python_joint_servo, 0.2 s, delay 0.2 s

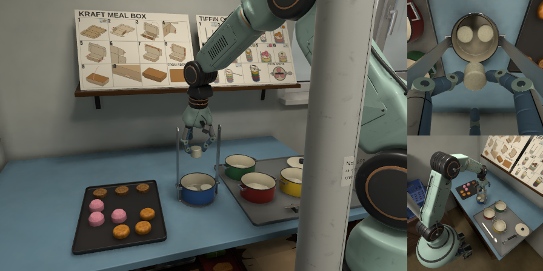R joints -20 29 94 -9 43 -34, 528 177 173, 16 -1 -99, 50 86 8, 64, tips 0 -28 146, 24 13 147, -57 32 147. Torso joints 281. Base. Camera -277 431 545, 88 -31 -37, -32 -95 3
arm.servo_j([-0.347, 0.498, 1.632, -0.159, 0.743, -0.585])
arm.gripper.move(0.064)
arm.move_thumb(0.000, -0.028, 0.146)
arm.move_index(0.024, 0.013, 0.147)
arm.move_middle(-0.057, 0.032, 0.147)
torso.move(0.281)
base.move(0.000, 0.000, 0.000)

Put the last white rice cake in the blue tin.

arm.servo_j([-0.337, 0.624, 1.680, -0.181, 0.562, -0.558])
arm.gripper.move(0.049)
arm.move_thumb(0.000, -0.024, 0.145)
arm.move_index(0.021, 0.009, 0.146)
